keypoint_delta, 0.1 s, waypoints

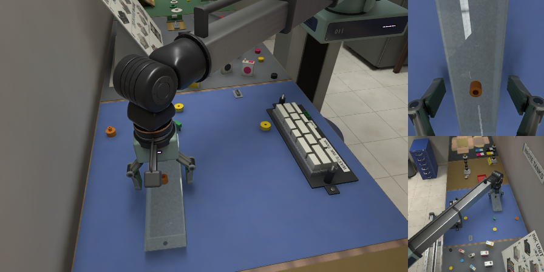R -91 442 362, 0 100 0, -99 0 -12, 88. Base. Camera 480, -2 66 75, 100 2 0

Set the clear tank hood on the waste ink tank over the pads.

R500511500478499497522499503 B499500500
